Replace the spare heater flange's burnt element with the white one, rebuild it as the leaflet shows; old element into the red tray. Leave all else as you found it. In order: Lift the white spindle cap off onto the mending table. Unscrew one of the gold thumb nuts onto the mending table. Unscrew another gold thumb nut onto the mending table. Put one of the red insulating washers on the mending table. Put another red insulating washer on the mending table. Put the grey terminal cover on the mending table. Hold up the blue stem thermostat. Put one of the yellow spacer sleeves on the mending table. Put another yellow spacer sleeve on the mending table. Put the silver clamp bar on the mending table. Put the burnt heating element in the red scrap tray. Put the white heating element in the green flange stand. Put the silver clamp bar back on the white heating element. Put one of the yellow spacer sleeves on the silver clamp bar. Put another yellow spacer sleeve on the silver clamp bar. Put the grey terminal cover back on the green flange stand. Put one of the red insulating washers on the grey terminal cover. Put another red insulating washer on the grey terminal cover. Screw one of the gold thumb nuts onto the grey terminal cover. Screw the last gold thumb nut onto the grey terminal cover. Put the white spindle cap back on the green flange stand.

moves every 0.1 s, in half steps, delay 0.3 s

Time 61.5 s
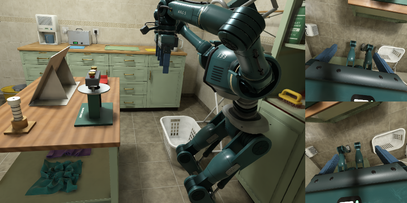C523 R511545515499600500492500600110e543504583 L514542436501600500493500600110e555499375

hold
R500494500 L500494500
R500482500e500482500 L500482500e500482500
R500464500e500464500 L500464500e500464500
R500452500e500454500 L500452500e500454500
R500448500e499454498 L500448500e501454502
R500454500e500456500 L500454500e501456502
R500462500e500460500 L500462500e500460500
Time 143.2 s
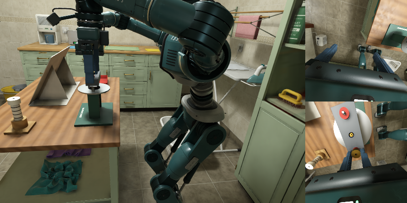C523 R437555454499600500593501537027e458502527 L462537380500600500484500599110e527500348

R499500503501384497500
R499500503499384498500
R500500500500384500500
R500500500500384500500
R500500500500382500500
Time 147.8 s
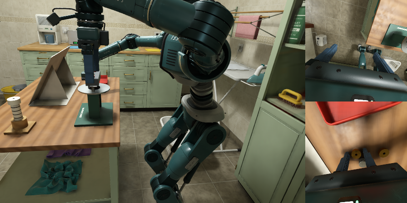C523 R406612543500600500598500519041e469532576 L462537380500600500484500599110e527500347

R509422476
R516414459
R522414445
R525420435
R526426431
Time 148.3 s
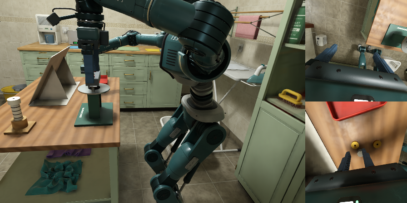C523 R408595538500600500598500519035e470526578 L462537380500600500484500599110e527500348

R527430428
R529432426e486466475
R529436421e484464469
R531440421
R531440419
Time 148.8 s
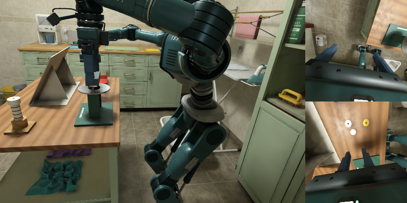C523 R416575519500600500598500519035e468517574 L462537380500600500484500599110e527500348

R532440416
R532444416
R533446418500500500500
R531452421
R528458424
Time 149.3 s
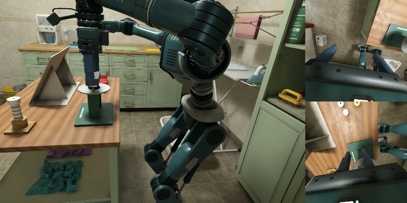C523 R425558497500600500598500519035e462509562 L462537380500600500484500599110e527500347

R521472441e492476454
R514486464
R507494483
hold
hold
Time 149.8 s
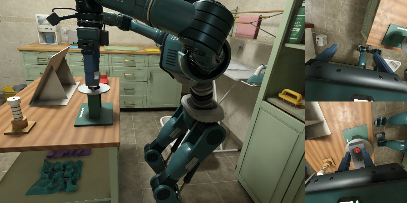C523 R432549480500600500598500519035e459503549 L462537380500600500484500599110e527499347

hold
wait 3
R500512500
R500526500
R500538500
R500544500
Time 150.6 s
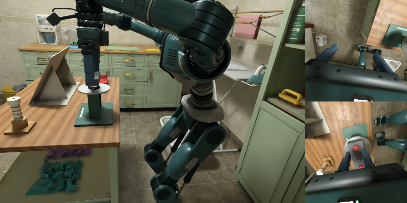C523 R432550479500600500598500519035e459503549 L462537380500600500484500599110e527499347

R501536502
R500524500
hold
hold
R500500500500500500465
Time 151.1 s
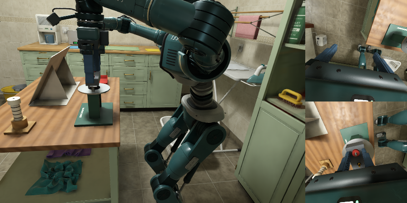C523 R432559479500600500598500519035e458507550 L462537380500600500484500599110e527499347

hold
hold
hold
hold
hold
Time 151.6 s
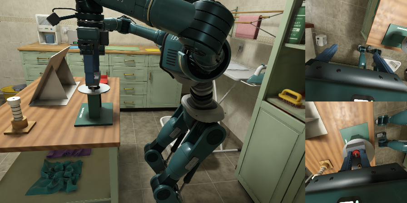C523 R432559479500600500598500519021e458507550 L462537380500600500484500599110e527499347

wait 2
R500486500
R500472500
R500456500
R501452504
R504474524
R504504547
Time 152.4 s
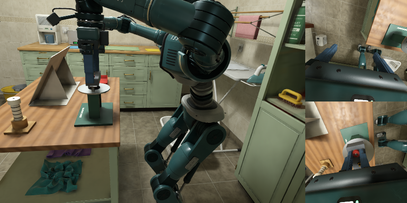C523 R432555479500600500598500519021e459505549 L462537380500600500484500599110e527499347

R508530571
R512544584
R514554590e534522581
R514556590e536526574
R513558588e540534573
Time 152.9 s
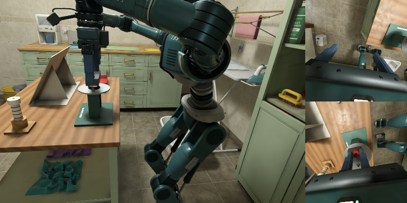C523 R433554491500600500598500519021e463507563 L462537380500600500484500599110e527499347

R513562586e542534566
R512564584e548530564
R512564582
R511568580
R510572579
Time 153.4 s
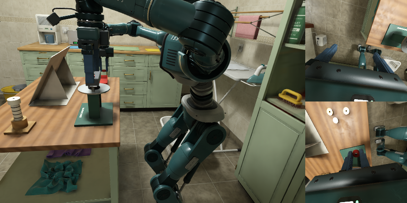C523 R437570515500600500598500519021e475515582 L462537380500600500484500599110e527499347

R511574574
R510576570
R510584564
R509586554
R505580536
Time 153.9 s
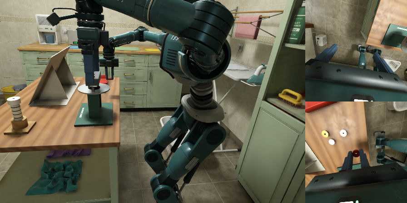C523 R439590536500600500598500519021e487524594 L462537380500600500484500599110e527499347

R502566520
R502546508
R501524502500500500514
R500510500
hold
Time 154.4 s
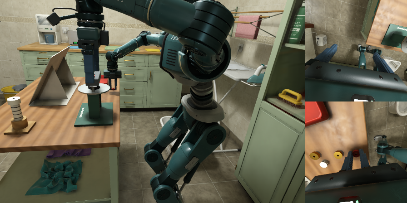C523 R441610547500600500598500519021e490529596 L462537380500600500484500599110e527499347

R497500499
hold
hold
R500486500
R499468498e506482506
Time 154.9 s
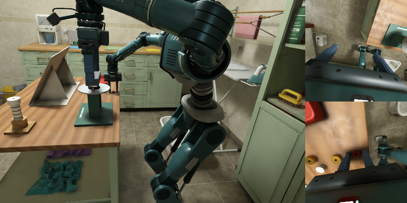C523 R441612547500600500598500519035e490529596 L462537380500600500484500599110e527499347

R499442496
R499422492
R499408484
R498404475
R499404465
